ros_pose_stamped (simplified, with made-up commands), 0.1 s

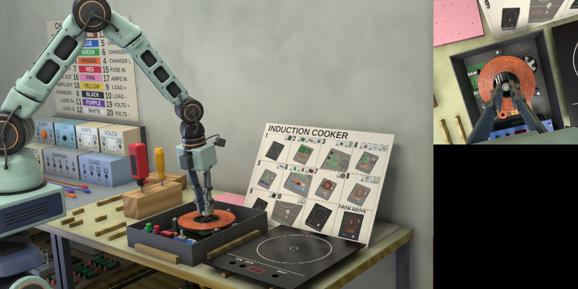R 439 -260 83, 12 0 -99, 0 -100 0, 18. Base. Camera -723 -1419 613, 71 67 -21, 67 -74 -7
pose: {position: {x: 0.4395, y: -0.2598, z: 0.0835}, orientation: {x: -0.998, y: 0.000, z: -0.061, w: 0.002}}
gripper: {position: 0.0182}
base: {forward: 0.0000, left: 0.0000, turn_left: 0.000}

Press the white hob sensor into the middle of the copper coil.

pose: {position: {x: 0.4390, y: -0.2602, z: 0.0832}, orientation: {x: -0.998, y: 0.000, z: -0.061, w: 0.000}}
gripper: {position: 0.0091}
